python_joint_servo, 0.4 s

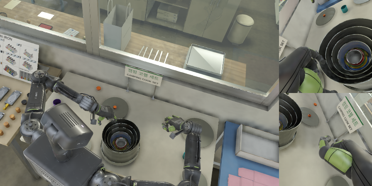R joints 90 62 -83 87 111 -67 -38, 520 -287 251, 0 0 -100, 50 87 0, 3, tips 53 88 73, 21 83 125, 4 128 120, -13 80 122, -35 119 90. L joints 89 45 -91 132 60 -65 52, 380 56 203, -1 1 -100, -75 67 1, 47, tips 15 -4 124, 15 -89 125, 6 -43 75, -10 -40 66, -21 -39 60. Torso joints 452. Base. Camera -200 -408 1441, 56 27 -78, 55 -83 9
right.servo_j([1.572, 1.082, -1.452, 1.525, 1.944, -1.162, -0.670])
right.gripper.move(0.003)
right.move_thumb(0.053, 0.088, 0.073)
right.move_index(0.021, 0.083, 0.125)
right.move_middle(0.004, 0.128, 0.120)
right.move_ring(-0.013, 0.080, 0.122)
right.move_little(-0.035, 0.119, 0.090)
left.servo_j([1.547, 0.781, -1.586, 2.312, 1.046, -1.133, 0.916])
left.gripper.move(0.047)
left.move_thumb(0.015, -0.004, 0.124)
left.move_index(0.015, -0.089, 0.125)
left.move_middle(0.006, -0.043, 0.075)
left.move_ring(-0.010, -0.040, 0.066)
left.move_little(-0.021, -0.039, 0.060)
torso.move(0.452)
base.move(0.000, 0.000, 0.000)

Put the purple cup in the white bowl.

right.servo_j([1.565, 1.083, -1.454, 1.524, 1.943, -1.156, -0.674])
right.move_index(0.021, 0.083, 0.126)
left.servo_j([1.548, 1.164, -1.616, 2.298, 1.333, -0.913, 0.340])
torso.move(0.455)
